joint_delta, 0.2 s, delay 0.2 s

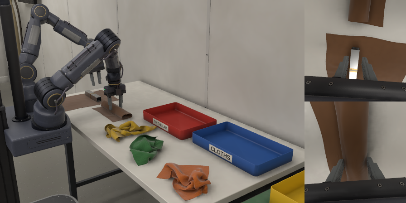R joints -3 52 27 97 -50 56 -32, 461 -37 835, 0 0 -100, 100 1 0, 52. L joints -3 25 8 107 -32 50 -60, 454 178 922, 10 0 -100, -100 0 -10, 30. Torso joints 482. Base. Camera -380 -1702 1504, 51 79 -33, 84 -55 -2

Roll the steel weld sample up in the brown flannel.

R499498499504497495504487 L500500500500500500500501 B500500500
